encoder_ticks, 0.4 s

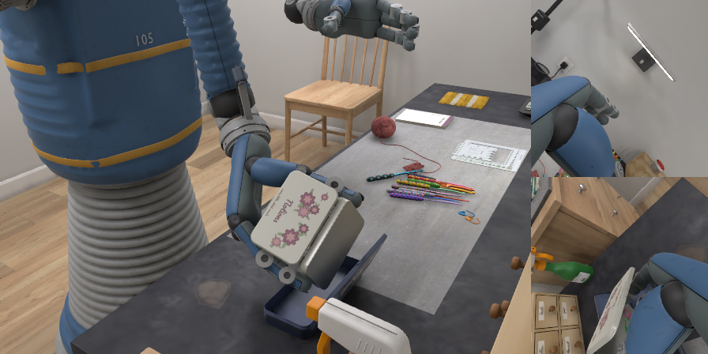R joints 119 -7 13 109 52 54 99, 777 -265 110, 96 5 -26, -13 -78 -61, 84, tips 26 0 199, 27 147 200, 11 72 101, -19 69 90. L joints 141 55 3 143 -40 63 43, 604 245 330, 56 -82 -13, -83 -56 -4, 154, tips 26 17 196, 37 -167 199, 7 -168 200, -22 -169 194. Torso joints 219. Camera 1083 -830 524, -53 73 -44, 82 57 -2
3406,1969,2194,3292,2645,2665,3172,84,26,0,199,27,147,200,11,72,101,-19,69,90,3651,2669,2086,3672,1595,2766,2542,154,26,17,196,37,-167,199,7,-168,200,-22,-169,194,219

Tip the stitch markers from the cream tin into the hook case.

3362,1948,2187,3299,2594,2767,3268,69,27,13,200,27,134,202,11,72,101,-19,69,90,3650,2669,2086,3671,1594,2766,2542,154,26,17,196,37,-167,199,7,-168,200,-22,-169,194,219
